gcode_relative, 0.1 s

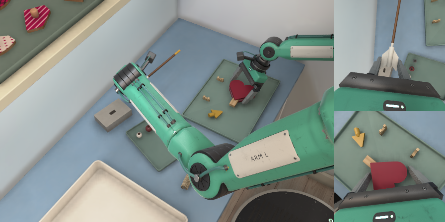R 458 -240 22, 30 34 -89, 76 -65 1, 110. L 708 66 183, 36 -48 -80, -88 11 -46, 45. Base. Camera 176 633 1033, 36 -50 -79, -83 -55 -3

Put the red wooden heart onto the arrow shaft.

T1 G91 G1 X-0.5 Y-0.2 Z-0.1 A0.0 B0.0 C0.0 S70.0
T2 G91 G1 X0.0 Y0.0 Z0.0 A0.0 B0.0 C0.0 S35.2
